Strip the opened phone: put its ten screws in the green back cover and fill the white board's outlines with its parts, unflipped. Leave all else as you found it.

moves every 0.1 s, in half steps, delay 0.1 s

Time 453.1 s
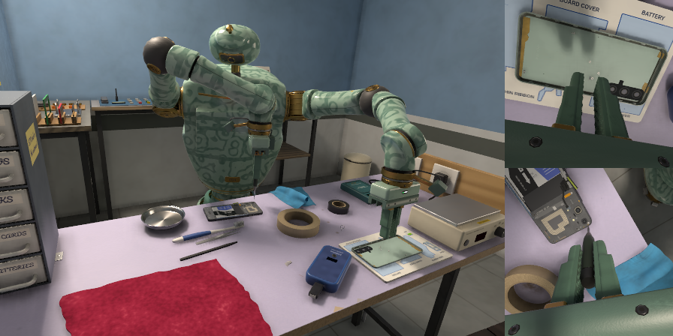C520 R507582457500600500504500600011e440501464 L583595404502600493411498454012e593526478

R500498500499614499500e505488509
R500498500499616499500
R499498501499616499500
R499498501499614499500
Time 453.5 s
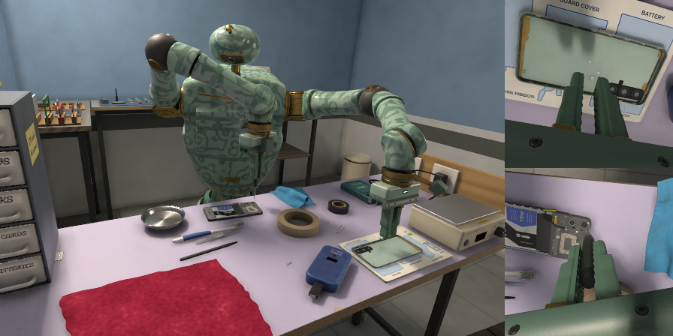C520 R507582457500600500579500561011e441499465 L583595404502600493411498454012e593525478

R497500500499614499500
R497500500499614499500e506484513
R499498501500614500500
R500498503500616500500
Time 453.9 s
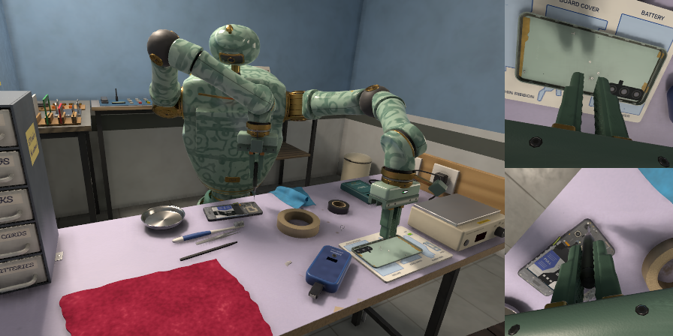C520 R507582457500600500598500480011e442497467 L583595404502600493411498454012e593526478

R499498501499614499500
R497500503499614499500
R497498503499614499500
R500498503499614499500e515480522
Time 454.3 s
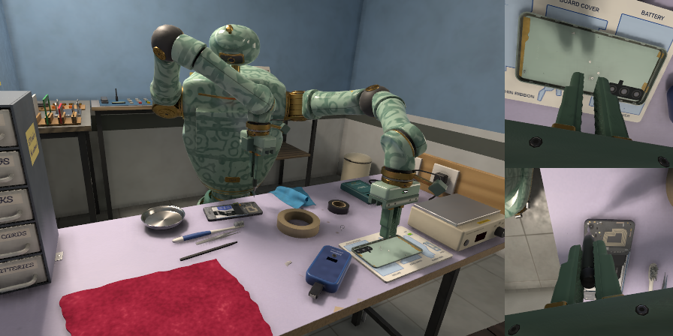C520 R507582457500600500547500412011e444493470 L583595404502600493411498454012e593526478

R500498503499606499500
R499498501500566500500
R499500501500524500500
hold
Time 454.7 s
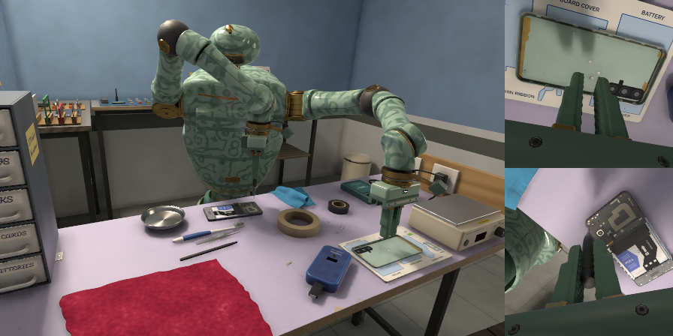C520 R507582458500600500488500401011e447490474 L583595404502600493411498454012e593526478

hold
R500504500
R500508500
R501508501
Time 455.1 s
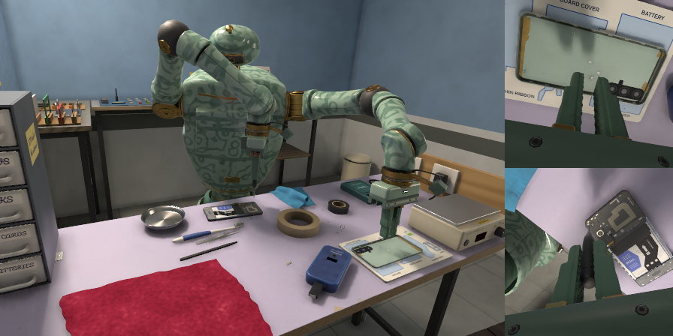C520 R507583458500600500487500401011e447490474 L583595404502600493411498454012e593526478

R500506503
hold
R499502501
hold
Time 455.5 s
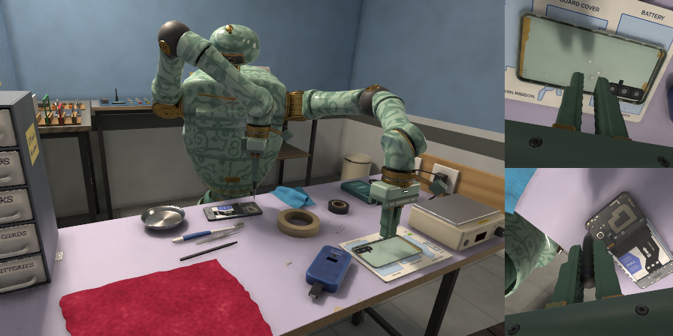C520 R507584458500600499487500401011e447491474 L583595404502600493411498454012e593526478

hold
R499500501
R498496504
hold
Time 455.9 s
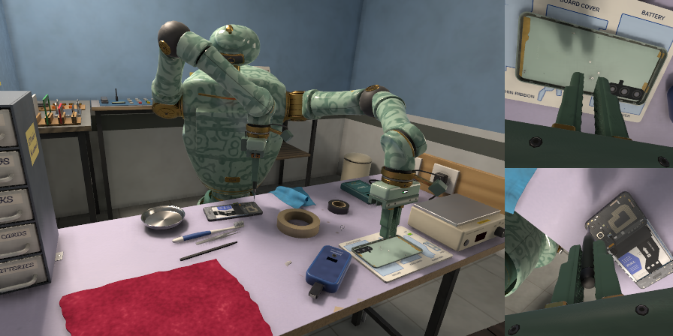C520 R507584458500600500487500401011e447491474 L583595404502600493411498454012e593526478

R499498501
R500502500
R500504500
hold
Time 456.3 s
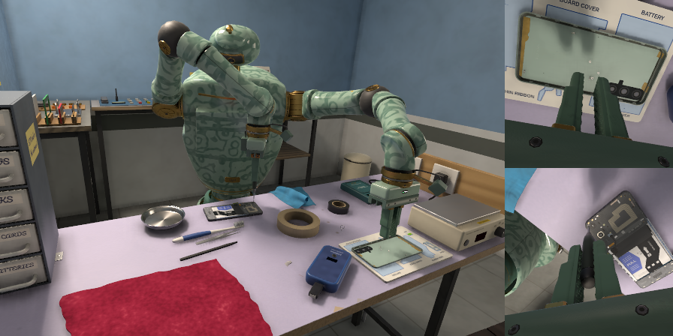C520 R507584458500600500487500401011e447491474 L583595404502600493411498454012e593526478

hold
R500502500500484500500
R500504500500464500500
R500504500500444500500
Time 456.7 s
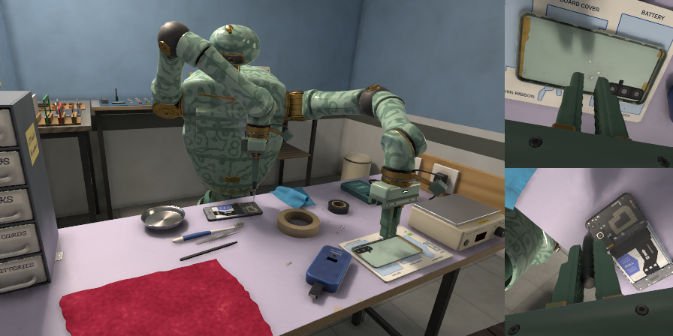C520 R507584458500600500496500400011e447491473 L583595404502600493411498454012e593526478

R500504500501426501500
R500504500501408501500
R500504500501398501500
R500502500500392500500
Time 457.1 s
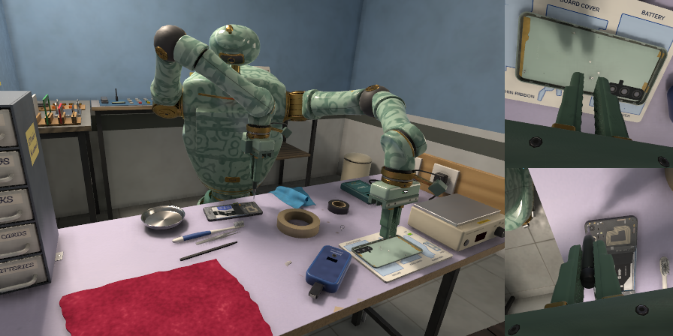C520 R507584457500600500552500415011e445493471 L583595404502600493411498454012e593526478

R501502501501390499500
R503502500501392501500
R503502500501392501500
R501502501500390500500
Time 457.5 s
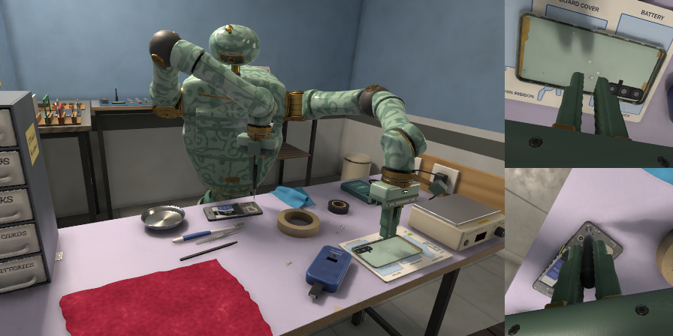C520 R507584457499600500598501479011e443497467 L583595404502600493411498454012e593526478

R501502501501390499500
R501502501503392500500
R503502500501392501500e496510493
R501502501501390499500
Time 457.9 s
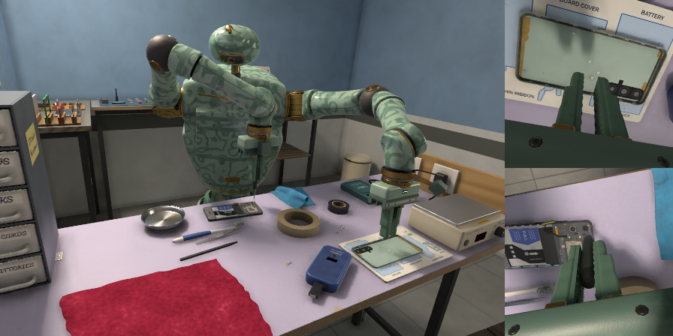C520 R507584457499600500582501557011e442500465 L583595404502600493411498454012e593526478

R501502501501390499500
R501502501500390500500
R501502501500392500500
R500502503501392499500
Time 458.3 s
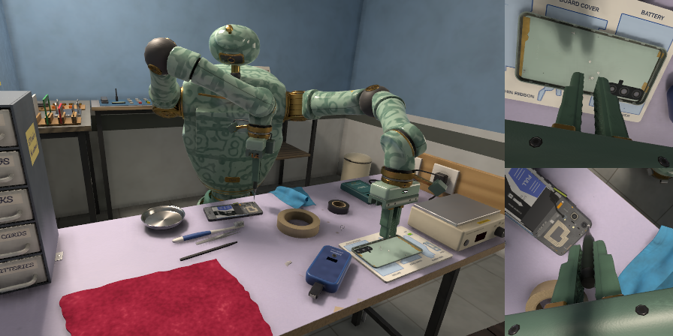C520 R507584458499600500515500599011e441502464 L583595404502600493411498454012e593526478

R500502503503390500500
R500502503501390501500
R500502503501392501500e499502499
R499502501503392500500
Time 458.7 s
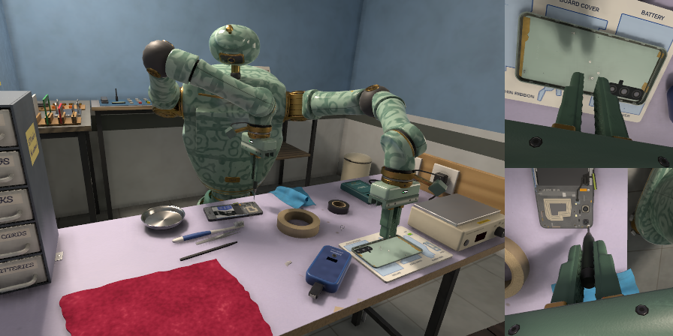C520 R507584458499600499438500578011e440503462 L583595404502600493411498454012e593526478

R499502501503390500500
R499502501501392501500
R499502501501392501500
R499502501501390501500
